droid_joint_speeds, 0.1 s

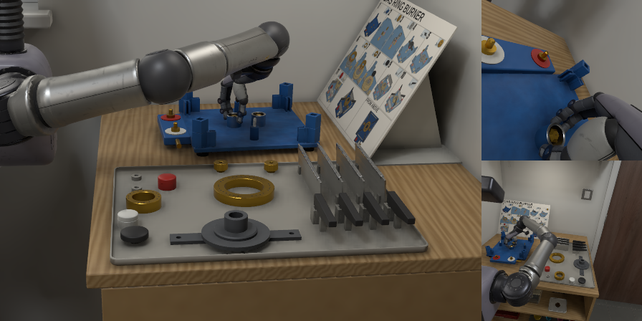R joints 108 20 79 70 -38 -80 -74, 486 53 42, 0 0 -100, -50 87 0, 23, tips 13 21 104, 21 56 105, 5 56 105, -9 36 47. Torso joints 613. Base. Camera 290 -1520 549, 12 93 -36, 99 -13 2

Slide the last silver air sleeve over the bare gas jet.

[0.01, 0.00, 0.00, 0.00, 0.01, -0.01, 0.00, 0.69, -0.001, -0.084, 0.011, 0.009, 0.061, 0.002, 0.000, 0.050, 0.010, 0.000, 0.000, 0.000, 0.000, 0.000, 0.000, 0.00]
